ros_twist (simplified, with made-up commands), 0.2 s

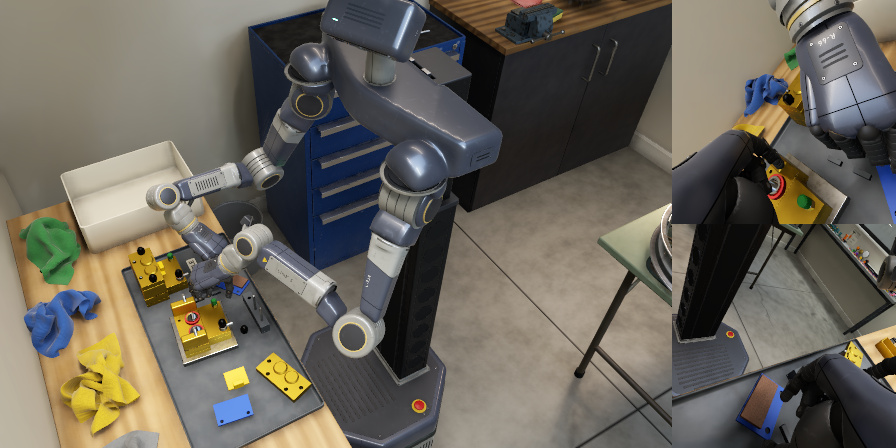R 400 -159 68, 0 0 -100, -59 81 0, 28, tips 15 17 125, 15 76 126, 6 44 74, -10 40 66, -21 39 60. L 454 -48 103, 4 -3 -100, -86 50 -5, 45, tips 15 -6 124, 15 -89 125, 6 -44 75, -10 -40 66, -22 -39 60. Base. Camera 638 915 1272, -34 -62 -71, -88 48 0

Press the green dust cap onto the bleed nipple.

right_twist: {linear: {x: 0.000, y: 0.000, z: 0.000}, angular: {x: 0.00, y: 0.00, z: 0.00}}
right_gripper: {position: 0.027}
right_thumb: {thumb_x: 0.000, thumb_y: 0.000, thumb_z: 0.000}
right_index: {index_x: 0.000, index_y: 0.000, index_z: 0.000}
right_middle: {middle_x: 0.000, middle_y: 0.000, middle_z: 0.000}
right_ring: {ring_x: 0.000, ring_y: 0.000, ring_z: 0.000}
right_little: {little_x: 0.000, little_y: 0.000, little_z: 0.000}
left_twist: {linear: {x: 0.001, y: 0.001, z: -0.031}, angular: {x: 0.00, y: 0.00, z: 0.00}}
left_gripper: {position: 0.029}
left_thumb: {thumb_x: 0.000, thumb_y: -0.030, thumb_z: 0.001}
left_index: {index_x: 0.000, index_y: 0.042, index_z: -0.001}
left_middle: {middle_x: 0.000, middle_y: 0.000, middle_z: 0.000}
left_ring: {ring_x: 0.000, ring_y: 0.000, ring_z: 0.000}
left_little: {little_x: 0.000, little_y: 0.000, little_z: 0.000}
cmd_vel: {linear: {x: 0.000, y: 0.000}, angular: {z: 0.00}}
